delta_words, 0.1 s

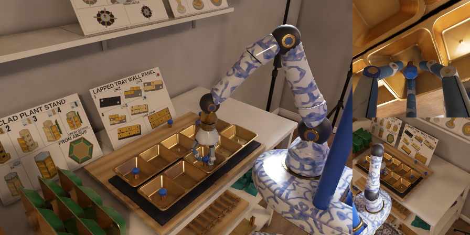R 127 729 928, 0 100 0, 99 0 -17, 38, tips 0 -27 146, 23 13 147, -24 14 147. Base. Camera 810, 0 50 87, 100 -1 0

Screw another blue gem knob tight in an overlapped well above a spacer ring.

R right 1 down 1 tipnear 1 ccw 22 close 1t500500500i500500500m500500500 B500500500
